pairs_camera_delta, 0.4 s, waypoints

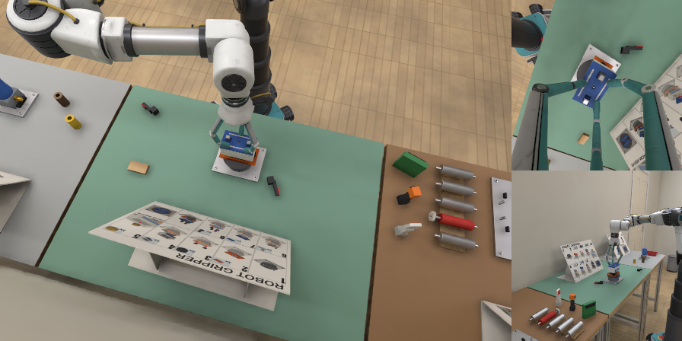R -49 -79 832, -2 40 92, -25 89 -39, 47, tips 0 -30 199, 26 15 199, -26 14 199. Base. Camera 875, 2 -39 -92

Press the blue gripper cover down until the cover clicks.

position x=-1 y=+6 z=+15 rotation rx=+0.3 ry=-0.1 rz=+0.1 grip=+1 thumb thumb_x=+0 thumb_y=+0 thumb_z=+1 index index_x=+0 index_y=+0 index_z=+1 middle middle_x=+0 middle_y=+0 middle_z=+1 | base forward=+0 left=+0 turn_left=+0.0
